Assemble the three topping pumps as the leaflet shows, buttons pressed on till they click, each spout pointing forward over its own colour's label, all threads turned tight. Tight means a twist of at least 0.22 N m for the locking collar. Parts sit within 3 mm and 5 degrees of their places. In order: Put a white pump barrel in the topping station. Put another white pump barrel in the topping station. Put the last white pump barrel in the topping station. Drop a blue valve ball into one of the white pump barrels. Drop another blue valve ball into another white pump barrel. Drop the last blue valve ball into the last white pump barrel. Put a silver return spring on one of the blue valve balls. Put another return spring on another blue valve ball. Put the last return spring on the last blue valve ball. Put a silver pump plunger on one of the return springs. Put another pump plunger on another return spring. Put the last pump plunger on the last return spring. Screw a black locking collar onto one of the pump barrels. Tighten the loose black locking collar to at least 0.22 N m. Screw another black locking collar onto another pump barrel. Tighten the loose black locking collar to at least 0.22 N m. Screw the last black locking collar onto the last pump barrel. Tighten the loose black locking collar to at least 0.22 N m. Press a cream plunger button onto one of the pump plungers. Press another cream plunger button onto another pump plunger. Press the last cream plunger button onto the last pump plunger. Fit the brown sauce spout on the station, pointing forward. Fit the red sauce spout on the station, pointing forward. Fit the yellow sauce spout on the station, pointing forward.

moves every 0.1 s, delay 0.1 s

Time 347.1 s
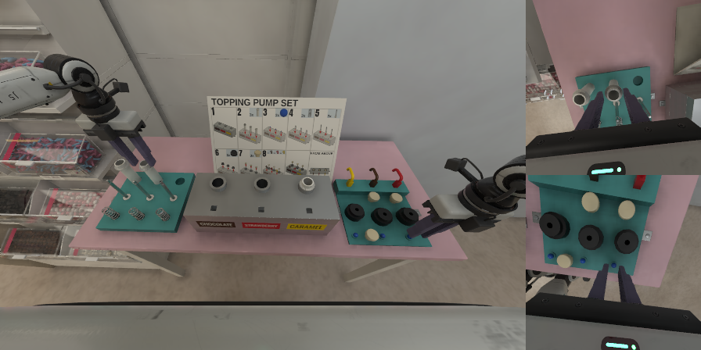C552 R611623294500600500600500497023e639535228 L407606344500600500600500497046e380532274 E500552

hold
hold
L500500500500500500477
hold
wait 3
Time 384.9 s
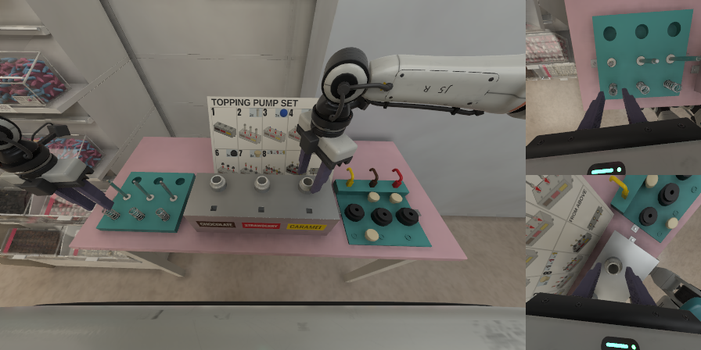C552 R532596320500600500539500408056e602523292 L386613310500600500600500505040e364535239 E500552

L500508500
L500516499
L499518499
L500515500
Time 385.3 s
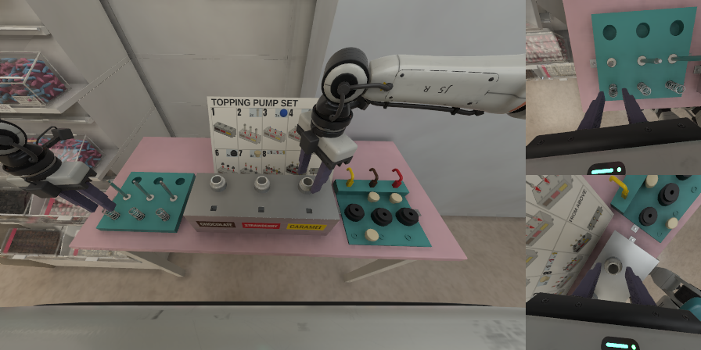C552 R532596320500600500539500408056e602523292 L386616310500600500600500505040e364535239 E500552

L500508500
hold
hold
hold
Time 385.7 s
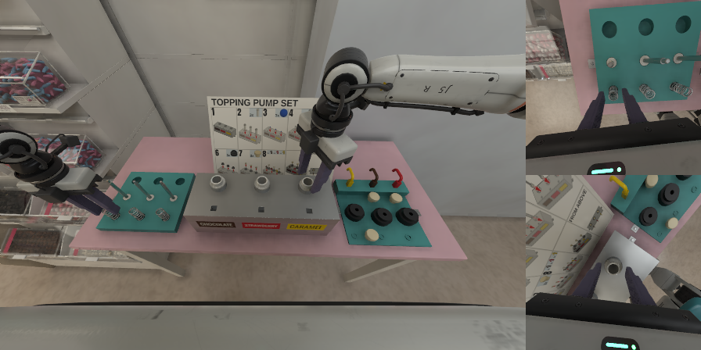C552 R532596320500600500539500408056e602523292 L386620310500600500600500505040e364536240 E500552

L500500500500500500476
hold
hold
hold
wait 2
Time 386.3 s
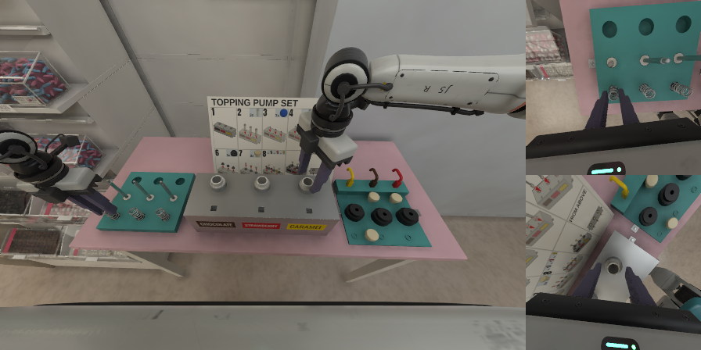C552 R532596320500600500539500408056e602523292 L386620310500600500600500505022e364536240 E500552

hold
L500500500500500500493
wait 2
R507492499500495500500 L500486500
R516486498500490500500 L501472500
R532489496500486500500 L507462500
R545497495500483500500 L514458501
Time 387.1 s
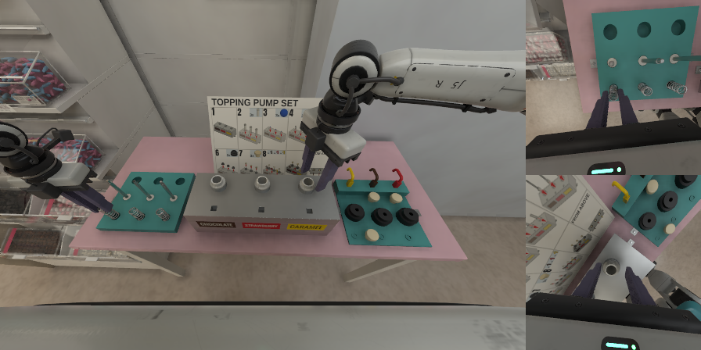C552 R536593320500600500546501411056e605522290 L386614310500600500600500505022e364535238 E500552

R552505494499482500500 L528462502
R553511493499482499500 L540470503499501500500
R552515493500482499500 L547476504
R551517494500482499500e529509463 L550479504
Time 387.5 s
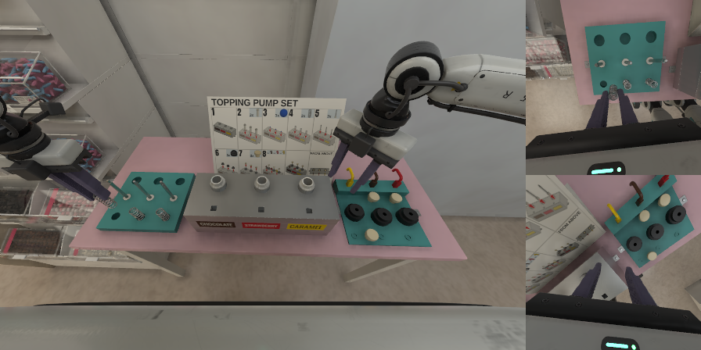C552 R557594317499600500568500426056e620526277 L397598310500600500600500505022e365533243 E500552

R551518494500482499500e524506463 L551481503500501499500
R551518494500481499500 L552481504e513491534
R551517494500481500500 L552483504500501500500e516488537
R552517493499482500500 L553483504500501500500e520487539
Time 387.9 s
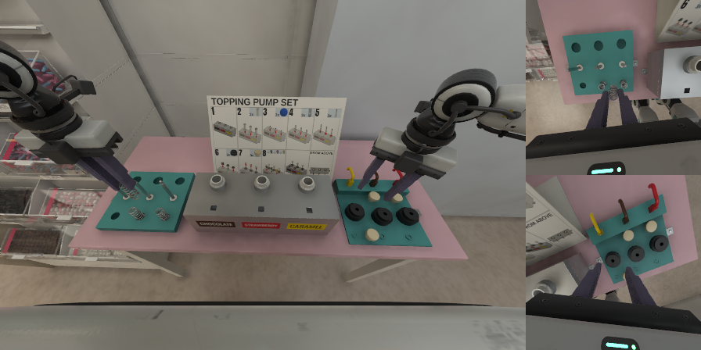C552 R579602314500600501585501448056e632529260 L419589312500600500600500504022e369530257 E500552

R551519493499482499500 L553486503e523489538
R550518494500482499500 L553487504500501499500e527489538
R548520495501482499500 L553488505e530491537
R543523495500482499500 L554490504500501499500e533490535
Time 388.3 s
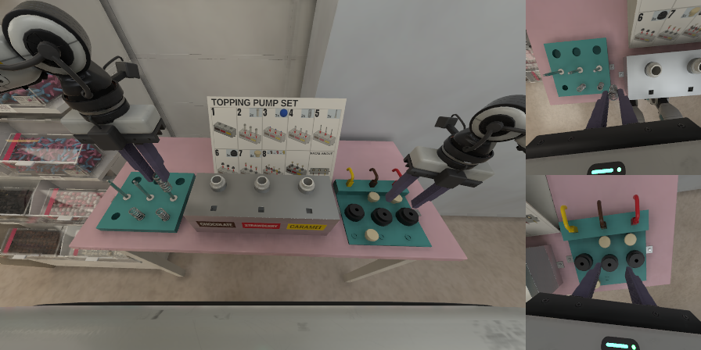C552 R602610311499600500596501473056e637533246 L443583314499600500600501502022e380525274 E500552

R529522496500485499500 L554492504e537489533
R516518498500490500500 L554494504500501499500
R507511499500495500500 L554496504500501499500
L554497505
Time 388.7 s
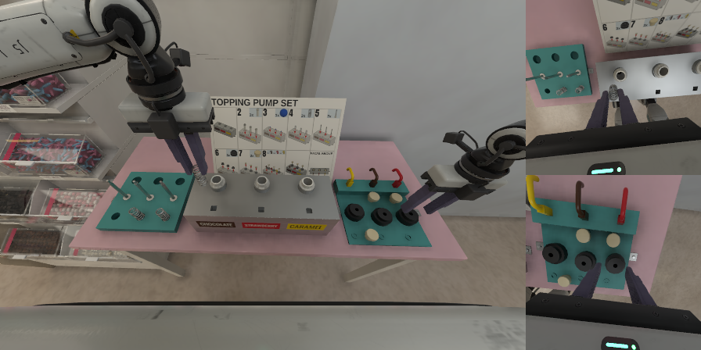C552 R615619310499600500600501495056e638534240 L466579315499600500600501501022e397520289 E500552

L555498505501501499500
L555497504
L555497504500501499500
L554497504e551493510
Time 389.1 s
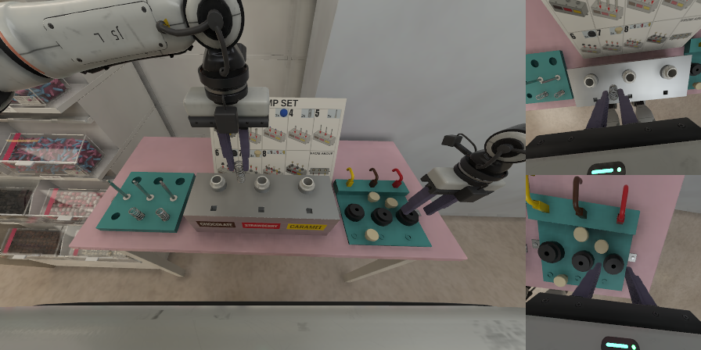C552 R616620310500600500600500496056e638534240 L491577317500600500600500500022e418518300 E500552

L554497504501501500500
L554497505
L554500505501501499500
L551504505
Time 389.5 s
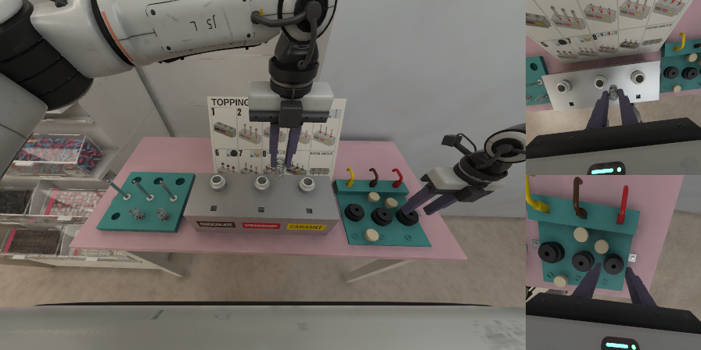C552 R616620310500600500600500496056e638534240 L515576319499600499600501499022e443516303 E500552

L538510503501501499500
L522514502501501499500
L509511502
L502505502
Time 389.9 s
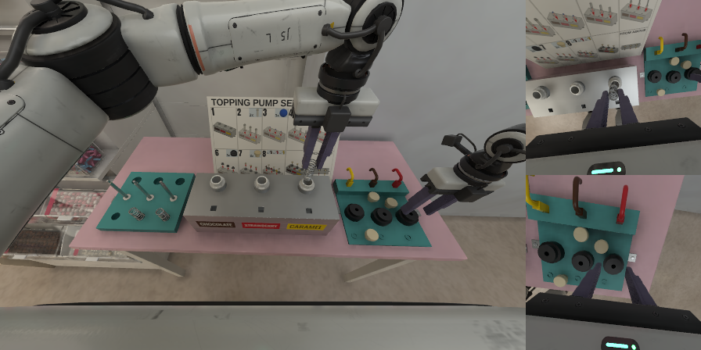C552 R616620310500600500600500496056e638534240 L531580320499600500600501497022e459518301 E500552

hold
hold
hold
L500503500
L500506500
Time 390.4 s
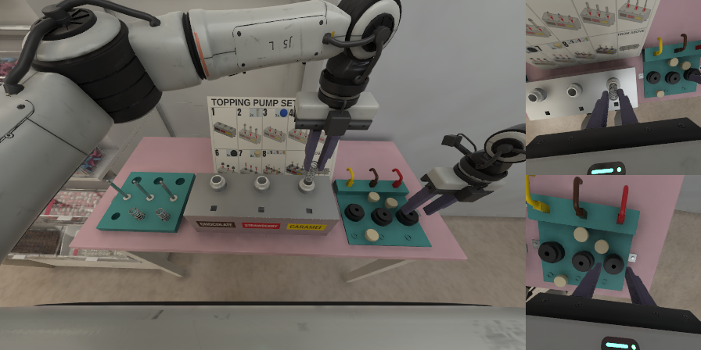C552 R616620310500600500600500496056e638534240 L532581320500600500600500497022e460519301 E500552

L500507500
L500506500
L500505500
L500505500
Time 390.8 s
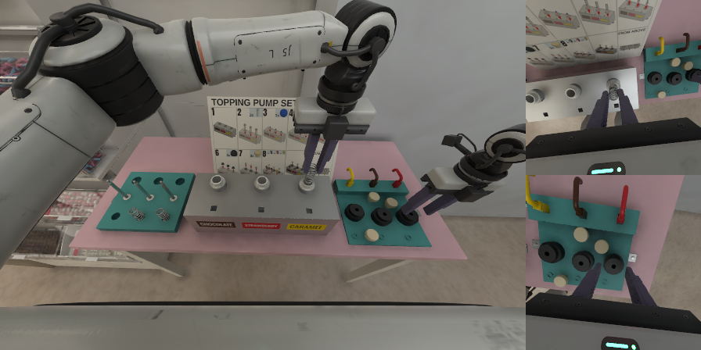C552 R616620310500600500600500496056e638534240 L532584320500600500600500497022e460521301 E500552

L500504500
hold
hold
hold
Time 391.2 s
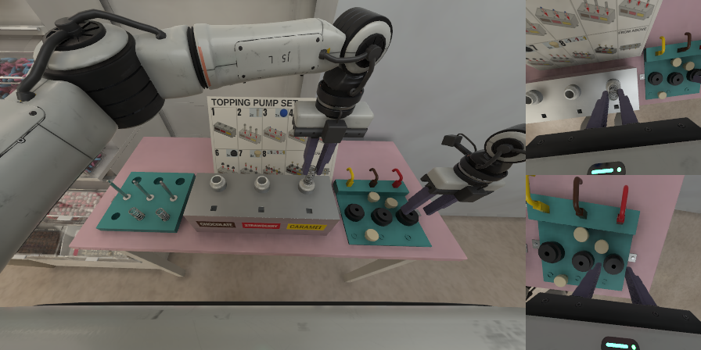C552 R616620310500600500600500496056e638534240 L532586320500600500600500497022e459521301 E500552

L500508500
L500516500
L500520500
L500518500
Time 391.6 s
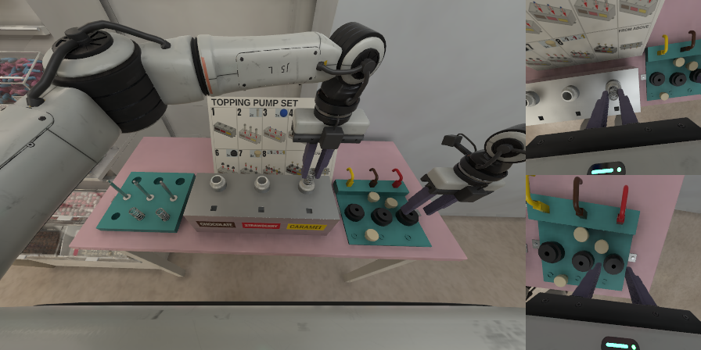C552 R616620310500600500600500496056e638534240 L532590320500600500600500497022e459523302 E500552

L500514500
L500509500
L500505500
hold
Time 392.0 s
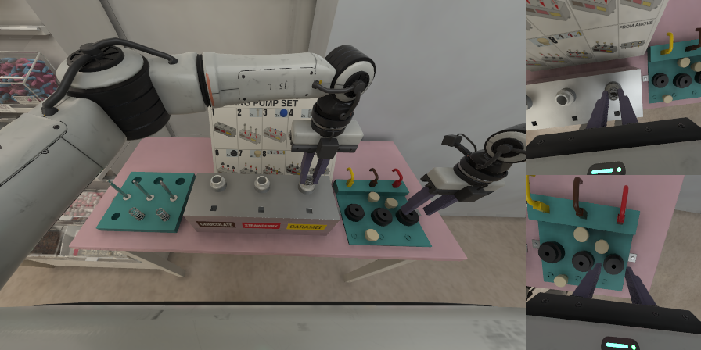C552 R616620310500600500600500496056e638534240 L532596320500600500600500497022e459526302 E500552

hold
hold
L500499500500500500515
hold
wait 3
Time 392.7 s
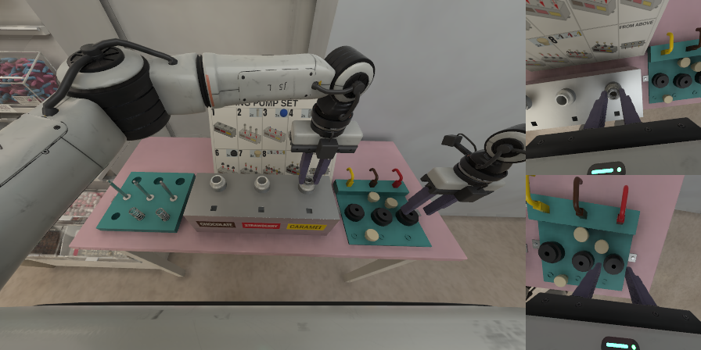C552 R616620310500600500600500496056e638534240 L532596320500600500600500497037e459527302 E500552

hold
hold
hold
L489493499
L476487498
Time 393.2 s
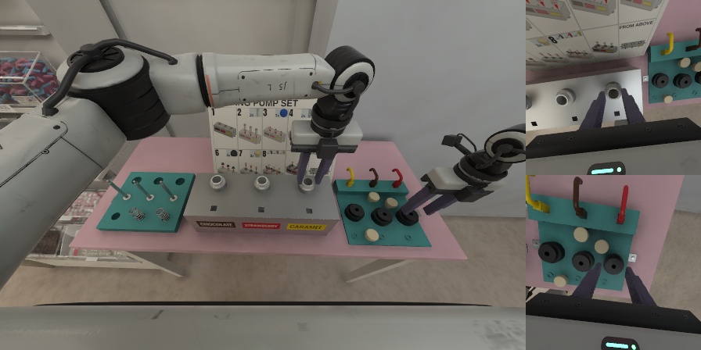C552 R616620310500600500600500496056e638534240 L532595320500600500600500497037e459527302 E500552

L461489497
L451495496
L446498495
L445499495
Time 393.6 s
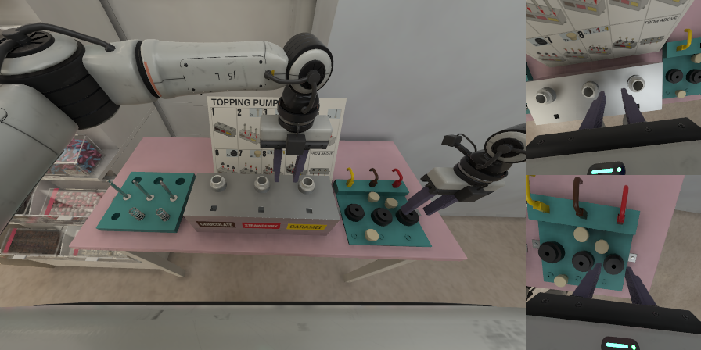C552 R616620310500600500600500496056e638534240 L514591319501600501600499497037e442524304 E500552

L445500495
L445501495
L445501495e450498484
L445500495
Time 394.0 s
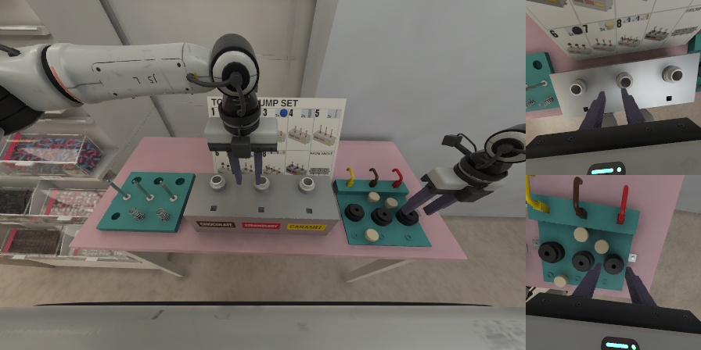C552 R616620310500600500600500496056e638534240 L489591317501600501600499497037e418524301 E500552

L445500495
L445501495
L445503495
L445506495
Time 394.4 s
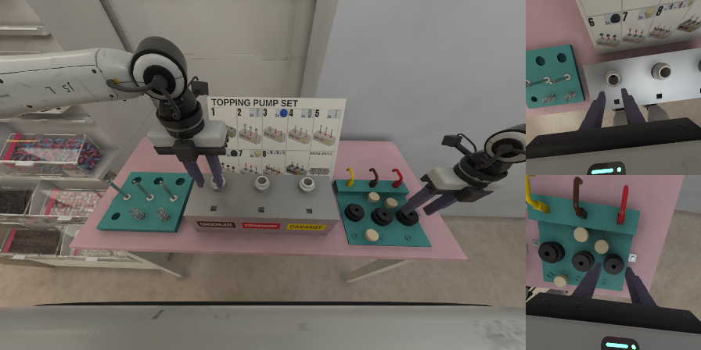C552 R616620310500600500600500496056e638534240 L465592314501600501600499497037e397525290 E500552

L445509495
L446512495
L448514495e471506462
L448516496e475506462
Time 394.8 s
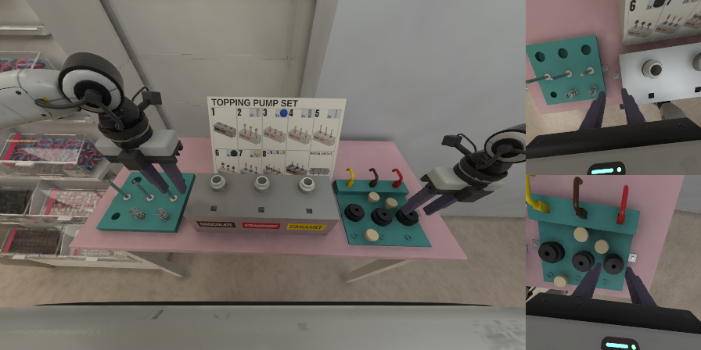C552 R616620310500600500600500496056e638534240 L441596312501600500600499497037e379529274 E500552

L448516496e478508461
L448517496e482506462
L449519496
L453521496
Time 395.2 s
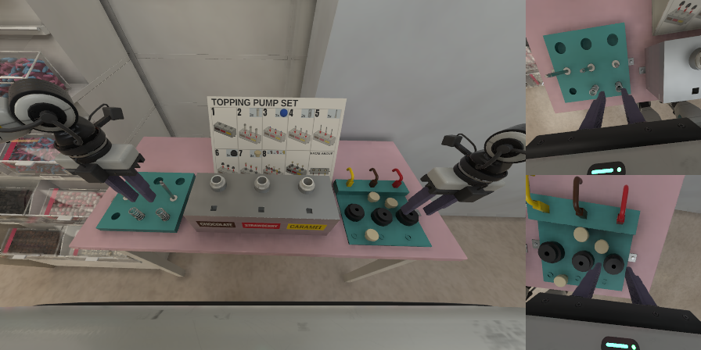C552 R616620310500600500600500496056e638534240 L419603311501600500600499497037e369532256 E500552

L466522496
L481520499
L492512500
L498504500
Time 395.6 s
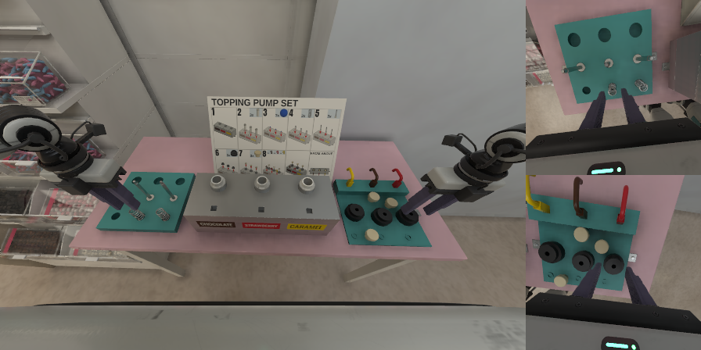C552 R616620310500600500600500496056e638534240 L406612309501600500600499497037e366534247 E500552

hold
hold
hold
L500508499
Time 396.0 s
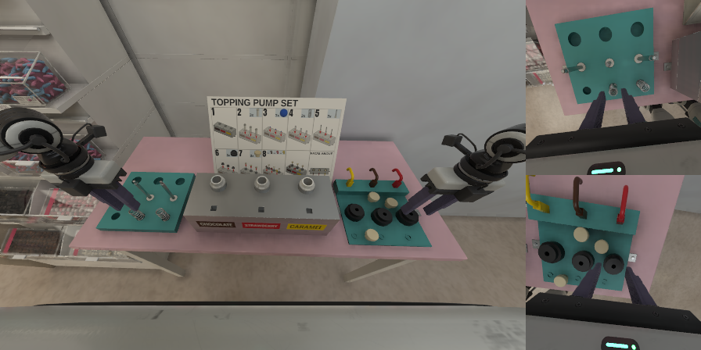C552 R616620310500600500600500496056e638534240 L406613309500600500600500497037e366534246 E500552

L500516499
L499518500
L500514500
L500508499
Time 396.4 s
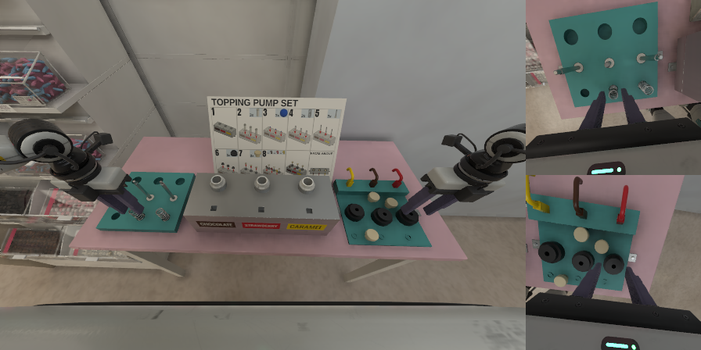C552 R616620310500600500600500496056e638534240 L406619309500600500600500497037e366535247 E500552

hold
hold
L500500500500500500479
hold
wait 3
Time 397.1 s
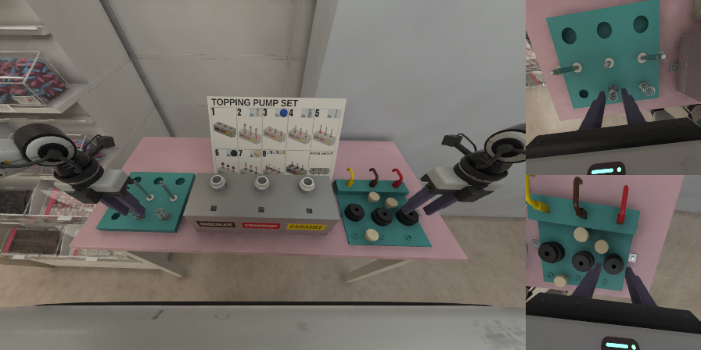C552 R616620310500600500600500496056e638534240 L406620309500600500600500497037e366536247 E500552

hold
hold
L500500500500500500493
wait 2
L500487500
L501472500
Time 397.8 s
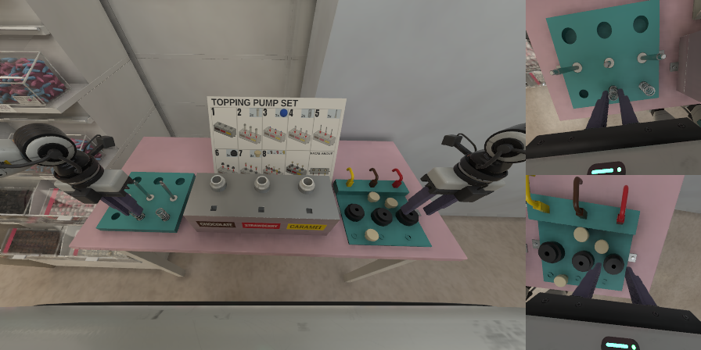C552 R616620310500600500600500496056e638534240 L406620309500600500600500497022e366536247 E500552

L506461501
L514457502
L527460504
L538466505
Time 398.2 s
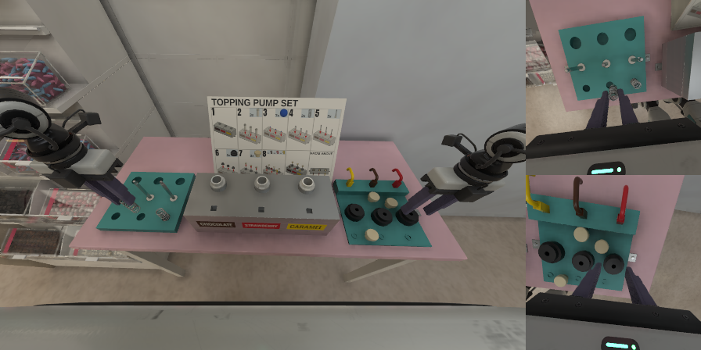C552 R616620310500600500600500496056e638534240 L410602310500600501600500497022e366533247 E500552

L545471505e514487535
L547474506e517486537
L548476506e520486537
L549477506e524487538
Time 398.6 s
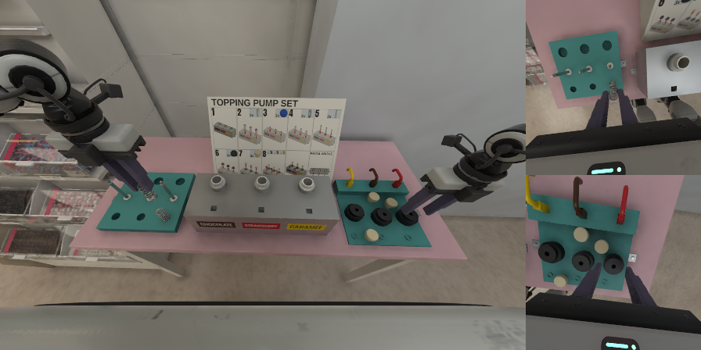C552 R616620310500600500600500496056e638534241 L430590312500600500600500497022e372528261 E500552

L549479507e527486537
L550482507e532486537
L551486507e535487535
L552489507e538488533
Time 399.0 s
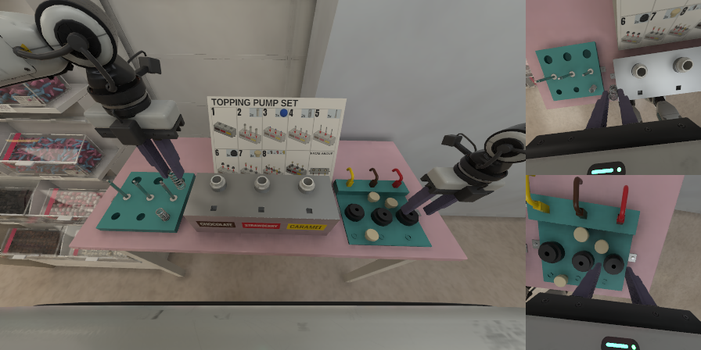C552 R616620310500600500600500496056e638534240 L452581315499600500600501497022e384522278 E500552

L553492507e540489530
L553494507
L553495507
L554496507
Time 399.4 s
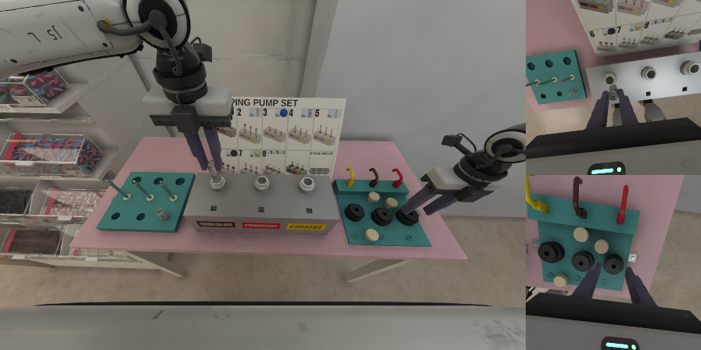C552 R616620310500600500600500496056e638534240 L475577318499600499600501497022e402517292 E500552

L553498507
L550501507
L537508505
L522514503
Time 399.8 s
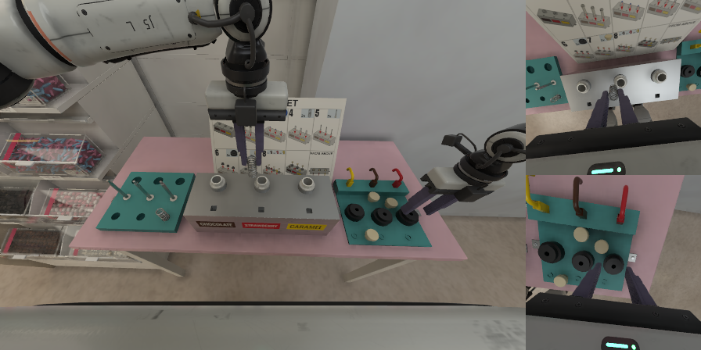C552 R616620310500600500600500496056e638534240 L497577321499600499600501497022e423516300 E500552

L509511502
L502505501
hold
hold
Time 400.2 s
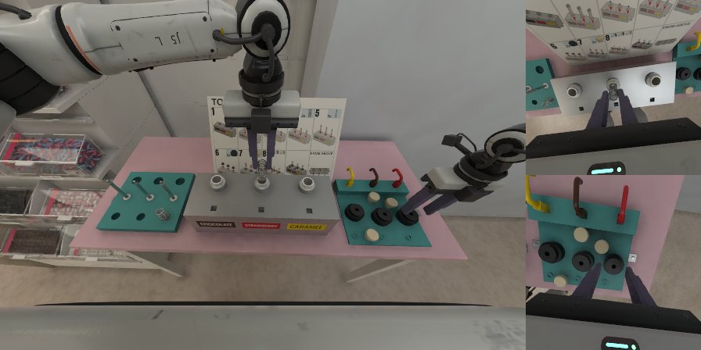C552 R616620310500600500600500496056e638534240 L501581321500600500600500497022e428518302 E500552

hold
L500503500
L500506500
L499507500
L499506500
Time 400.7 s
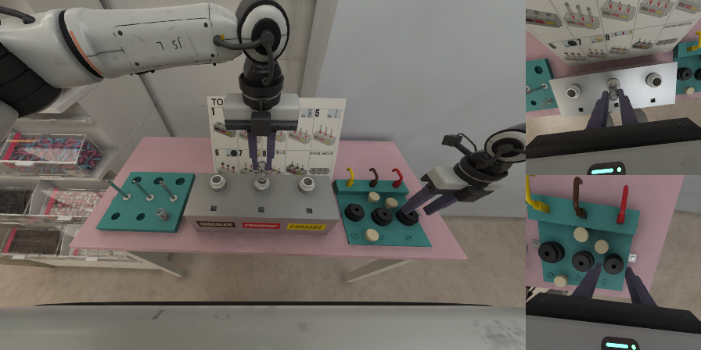C552 R616620310500600500600500496056e638534240 L501583321500600500600500497022e428518302 E500552

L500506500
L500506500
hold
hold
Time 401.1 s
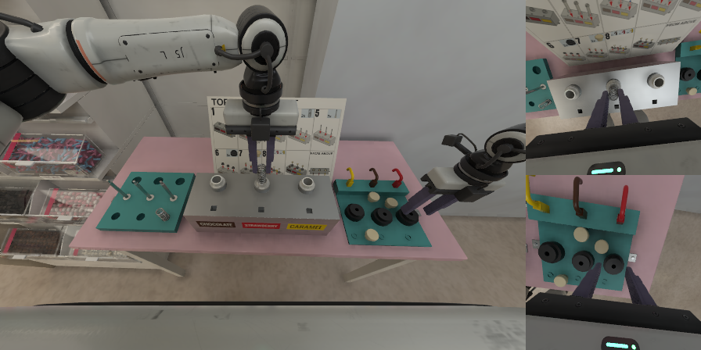C552 R616620310500600500600500496056e638534240 L501585321500600500600500497022e428520302 E500552

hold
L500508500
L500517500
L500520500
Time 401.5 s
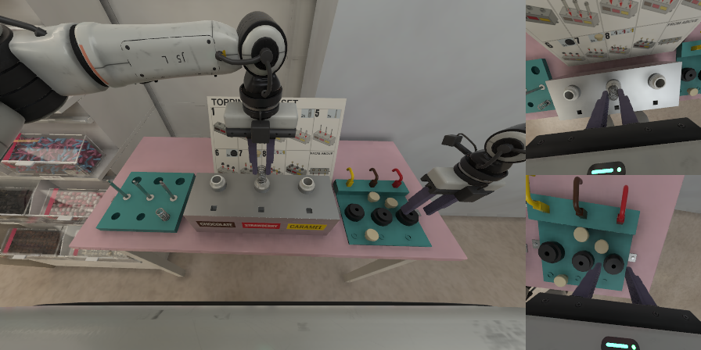C552 R616620310500600500600500496056e638534240 L501588321500600500600500497022e428521302 E500552

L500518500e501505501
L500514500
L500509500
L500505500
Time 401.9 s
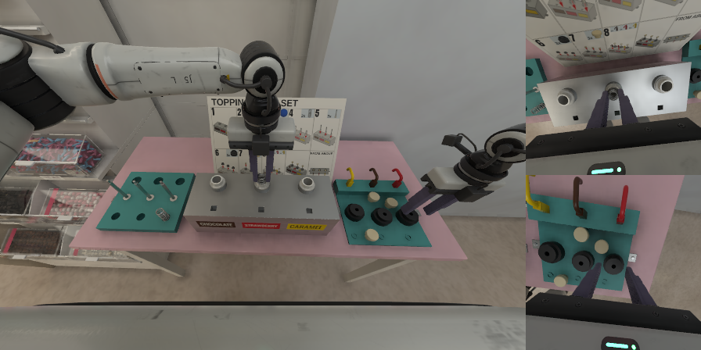C552 R616620310500600500600500496056e638534240 L501595321500600500600500497022e428524303 E500552

hold
hold
hold
L500500500500500500515
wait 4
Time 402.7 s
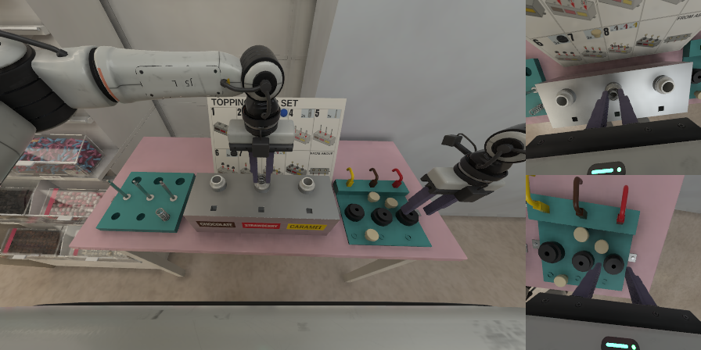C552 R616620310500600500600500496056e638534240 L501596321500600500600500497022e428524303 E500552

hold
hold
hold
L489492498
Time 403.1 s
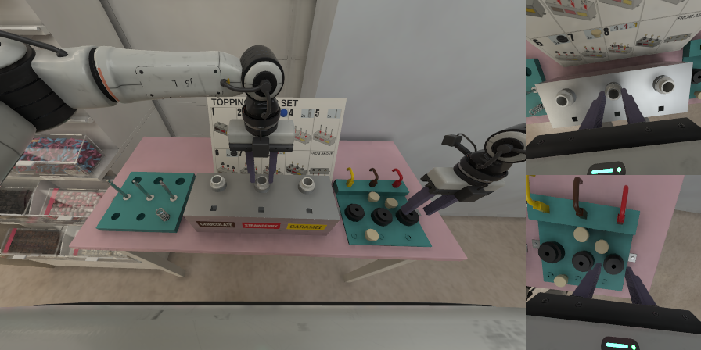C552 R616620310500600500600500496056e638534240 L501596321500600500600500497037e428524303 E500552

L476486496
L461488493
L450495492
L446499491
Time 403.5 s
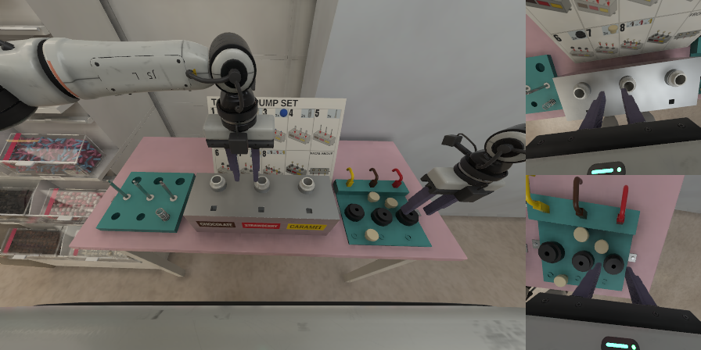C552 R616620310500600500600500496056e638534240 L488591319501600500600499497037e418522300 E500552

L445500490
L445501490
L445503491e456502468
L445507491
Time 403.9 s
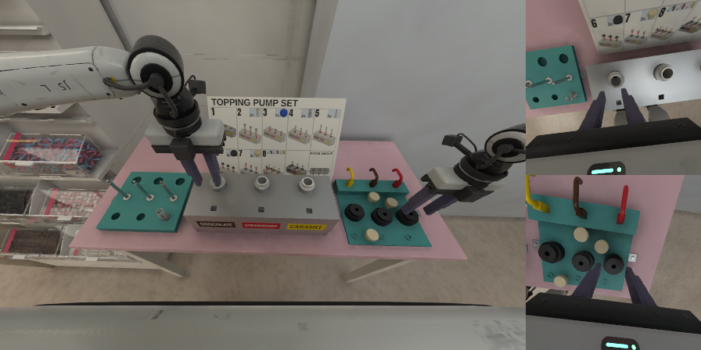C552 R616620310500600500600500496056e638534240 L464592315501600501600499497037e396524289 E500552

L446510491
L448515491
L450520491
L454527492
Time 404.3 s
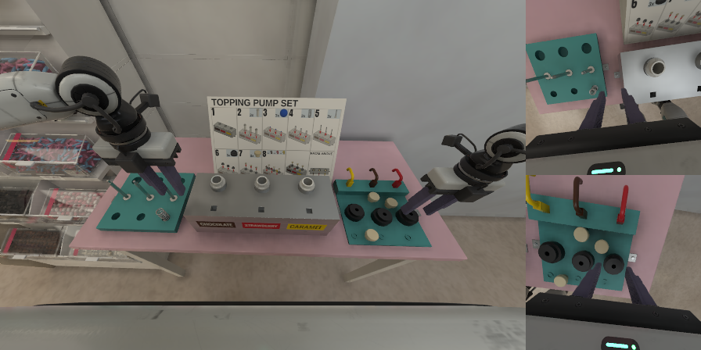C552 R616620310500600500600500496056e638534240 L441597311501600500600499497037e379528273 E500552

L460533493
L474532496
L488526498
L496514500
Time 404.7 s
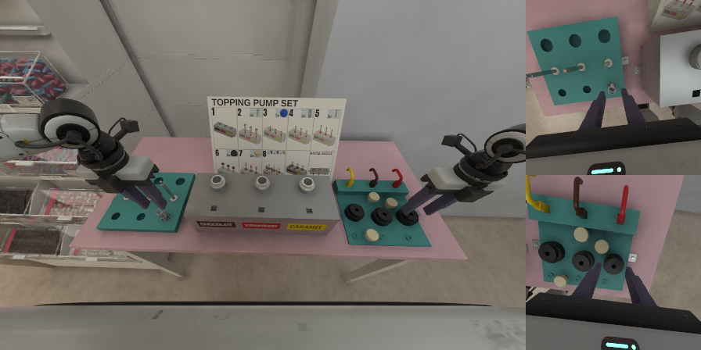C552 R616620310500600500600500496056e638534240 L426610309501600500600499497037e371533259 E500552

L499504500
hold
hold
hold
L500508500
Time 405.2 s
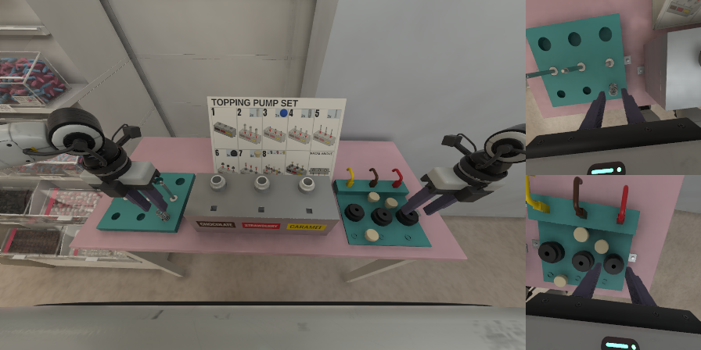C552 R616620310500600500600500496056e638534240 L426613309500600500600500497037e370534259 E500552

L500516499e500500502
L500518499
L500514501
L500509500
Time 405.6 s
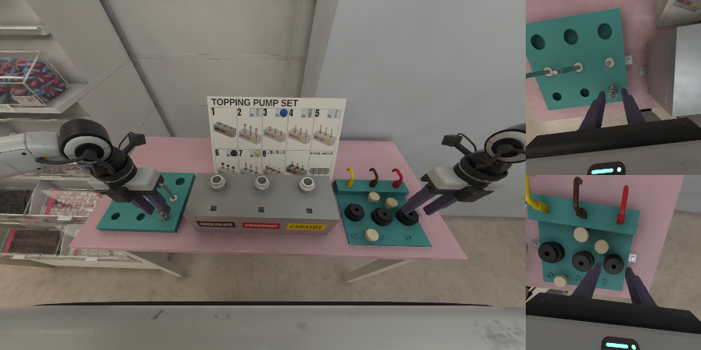C552 R616620310500600500600500496056e638534240 L426619308500600500600500497037e371535260 E500552

hold
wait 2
L500500500500500500479
hold
hold
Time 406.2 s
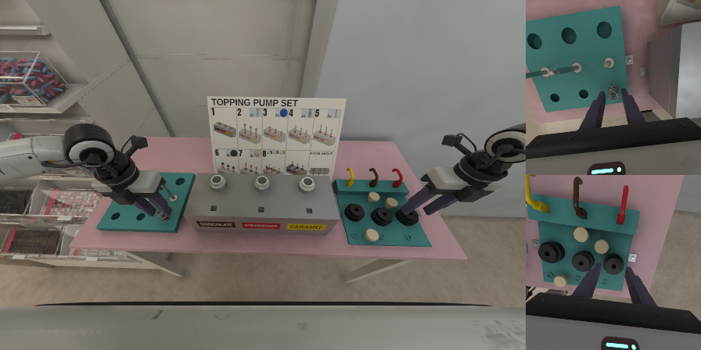C552 R616620310500600500600500496056e638534240 L426620308500600500600500497037e371535260 E500552

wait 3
L500500500500500500493
hold
hold
L500486500
L500471500
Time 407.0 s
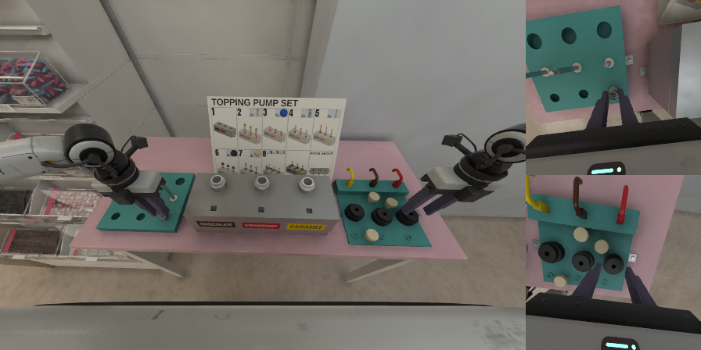C552 R616620310500600500600500496056e638534240 L426620308500600500600500497022e371535260 E500552

L504461501
L509457503
L514455505
L519457506
